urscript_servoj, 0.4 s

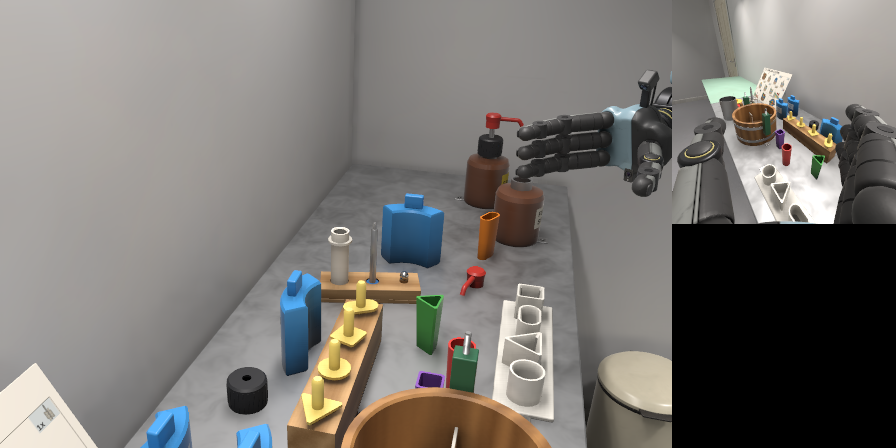R joints 69 51 32 139 92 59 -93, 568 -62 316, 72 68 -11, 68 -73 -3, 152, tips 0 -92 176, 30 90 178, 0 90 178, -30 90 178. Torso joints 642. Base. Camera 820 828 623, 9 -90 -42, -99 -11 1
servoj([1.2065, 0.8903, 0.5558, 2.4189, 1.5995, 1.0356, -1.6310])
rq_move(0)
set_thumb([0.000, -0.092, 0.176])
set_index([0.030, 0.090, 0.178])
set_middle([0.000, 0.090, 0.178])
set_ring([-0.030, 0.090, 0.178])
set_torso([0.642])
set_base([0.000, 0.000, 0.0000])

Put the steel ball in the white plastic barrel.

servoj([1.2059, 0.8900, 0.5560, 2.4176, 1.5973, 1.0357, -1.6289])
set_base([0.080, 0.000, -0.0014])
